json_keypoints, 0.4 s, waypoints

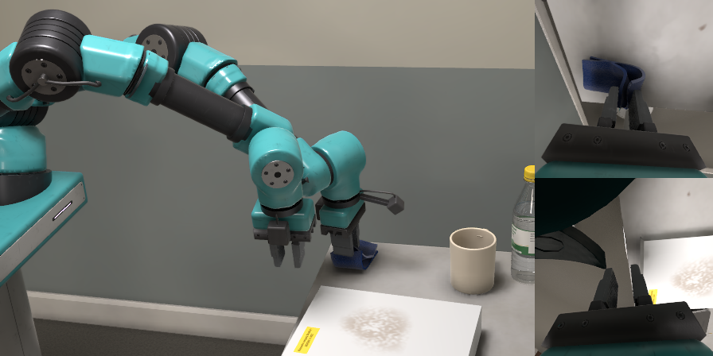R 747 -133 878, 0 14 -99, 100 4 1, 24. L 801 52 798, 2 10 -99, -16 -98 -11, 20. Camera 1155 -1371 1643, -30 85 -43, 95 29 -8
{"right": {"points": [746.6, -149.2, 996.6, 725.3, -133.6, 877.6, 768.8, -131.7, 878.0]}, "left": {"points": [798.4, 40.0, 916.9, 797.6, 32.8, 795.5, 804.1, 72.1, 799.7]}}

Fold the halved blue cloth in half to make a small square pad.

{"right": {"points": [746.6, -149.3, 996.6, 725.3, -133.7, 877.5, 768.8, -131.8, 877.9]}, "left": {"points": [802.7, 50.0, 925.2, 800.9, 40.7, 804.8, 805.0, 68.4, 805.9]}}
